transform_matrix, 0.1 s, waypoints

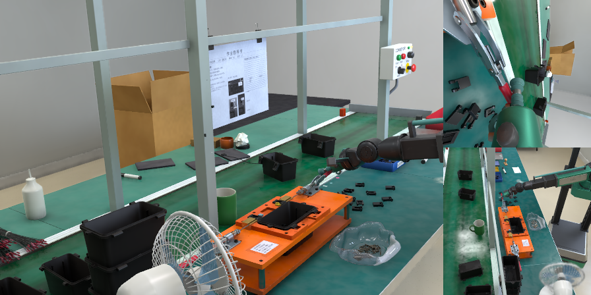R 400 -710 107, 40 -77 -50, 23 -44 87, 40. Camera 1320 589 643, -39 -88 -27, -91 42 -5
matrix: 0.887 0.231 0.400 0.400 0.462 -0.443 -0.769 -0.710 -0.001 0.866 -0.499 0.107; gripper: 0.040

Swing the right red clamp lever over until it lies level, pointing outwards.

matrix: 0.888 0.234 0.397 0.396 0.461 -0.454 -0.763 -0.713 0.001 0.860 -0.511 0.101
